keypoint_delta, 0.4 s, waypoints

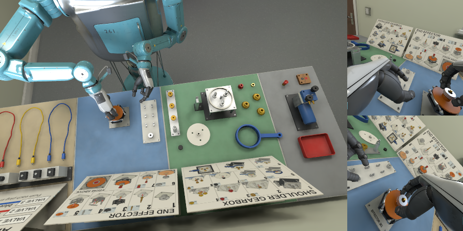R -323 815 314, -1 100 0, 39 1 -92, 32, tips 15 23 124, 24 70 125, 6 70 125. L -208 813 379, -54 57 -61, -75 0 66, 18, tips 15 -24 124, 15 -71 126, 6 -44 74. Base. Camera 1734, -5 94 33, 100 5 0

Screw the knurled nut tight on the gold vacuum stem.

R498500500472500476533499524t500500500i499502500m500502500 L500500500497500503503500497t500500500i500500500m500500500 B500500500
